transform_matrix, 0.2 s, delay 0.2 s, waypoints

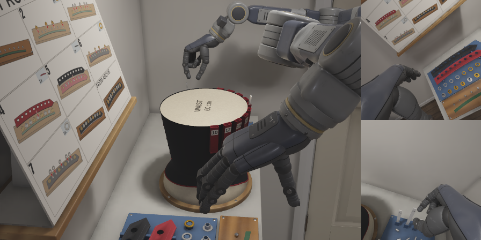R 599 -379 236, 10 32 -94, 99 -14 6, 6, tips 15 32 124, 16 62 126, 6 44 74, -10 41 66, -21 39 60. L 430 392 363, 0 0 -100, -100 0 0, 96, tips 15 12 123, 21 -106 124, 4 -106 125, -13 -107 122, -28 -104 102. Base. Camera 445 861 728, 14 -87 -46, -99 -14 -5
right matrix: 0.114 0.988 0.100 0.599 0.938 -0.140 0.317 -0.379 0.327 0.058 -0.943 0.236; gripper: 0.006; thumb: 0.015 0.032 0.124; index: 0.016 0.062 0.126; middle: 0.006 0.044 0.074; ring: -0.010 0.041 0.066; little: -0.021 0.039 0.060
left matrix: 0.000 -1.000 -0.002 0.430 -1.000 0.000 0.002 0.392 -0.002 0.002 -1.000 0.363; gripper: 0.096; thumb: 0.015 0.012 0.123; index: 0.021 -0.106 0.124; middle: 0.004 -0.106 0.125; ring: -0.013 -0.107 0.122; little: -0.028 -0.104 0.102
base: 0.000 0.000 0.000

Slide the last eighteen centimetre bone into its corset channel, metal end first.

right matrix: 0.129 0.987 0.092 0.632 0.928 -0.153 0.339 -0.393 0.349 0.042 -0.936 0.197; gripper: 0.005; ring: -0.010 0.041 0.067; little: -0.022 0.040 0.059
left matrix: 0.000 -1.000 -0.001 0.430 -1.000 0.000 0.001 0.393 -0.001 0.001 -1.000 0.362
base: 0.001 0.000 0.001
